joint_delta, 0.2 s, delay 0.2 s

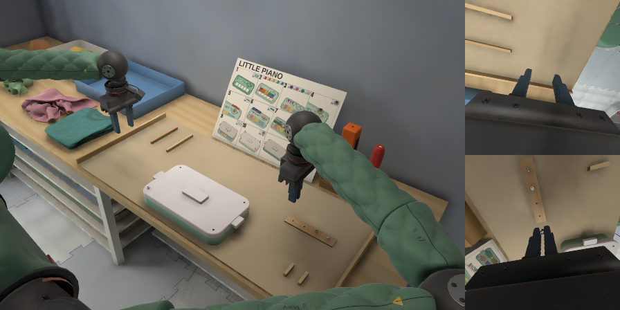R joints 106 50 -102 113 100 -86 -32, 712 -212 111, 0 0 -100, -100 -6 0, 8. L joints 114 73 -105 126 -80 92 -34, 593 378 130, 0 0 -100, -100 -6 0, 43. Torso joints 459. Camera 32 -596 802, 60 54 -59, 67 -74 1

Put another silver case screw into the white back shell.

R498415510512511515594499 L500500500501500500500500
